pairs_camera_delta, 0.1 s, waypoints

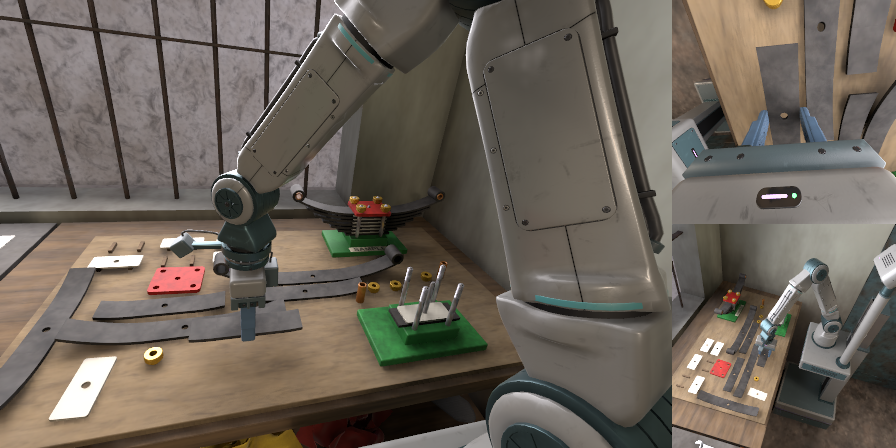R -145 160 526, -11 89 44, -26 -45 85, 45. Base. Camera 462, 11 -89 -44

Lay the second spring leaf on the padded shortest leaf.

position x=+48 y=-55 z=-17 rotation rx=-0.1 ry=-0.3 rz=+0.0 grip=-12 | base forward=+0 left=+0 turn_left=+0.0
